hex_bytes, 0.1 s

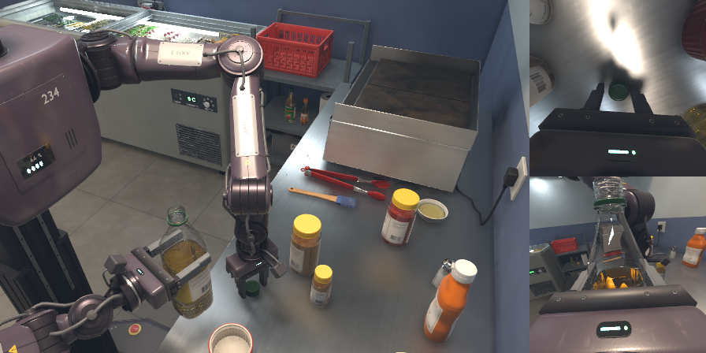R -142 585 517, 69 0 73, 73 0 -69, 78. L -24 777 569, 0 100 0, -82 0 -57, 48. Camera 1693, 0 62 79, 100 -1 0

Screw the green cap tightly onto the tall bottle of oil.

80080080080080080055A800800800800800800959
